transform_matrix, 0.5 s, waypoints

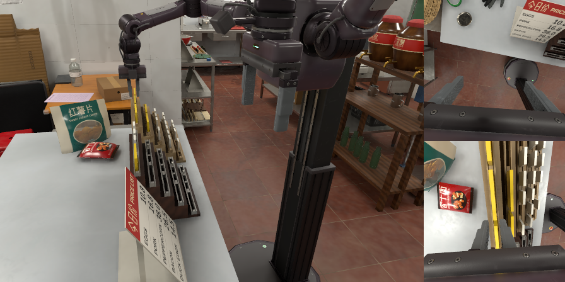R 525 -441 291, 0 0 -100, -99 10 0, 19. L 405 452 547, 0 0 -100, 0 -100 0, 110. Base. Camera 664 895 743, -31 -83 -46, -94 34 3
right matrix: -0.105 -0.994 0.000 0.525 -0.994 0.105 0.003 -0.441 -0.003 0.000 -1.000 0.291; gripper: 0.019
left matrix: 1.000 -0.001 -0.002 0.405 -0.001 -1.000 -0.001 0.452 -0.002 0.001 -1.000 0.547; gripper: 0.110
base: 0.000 0.000 0.000

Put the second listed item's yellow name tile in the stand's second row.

right matrix: -0.105 -0.995 0.002 0.520 -0.995 0.105 0.004 -0.485 -0.004 -0.002 -1.000 0.275
left matrix: 1.000 -0.001 -0.001 0.405 -0.001 -1.000 0.000 0.453 -0.001 0.000 -1.000 0.547
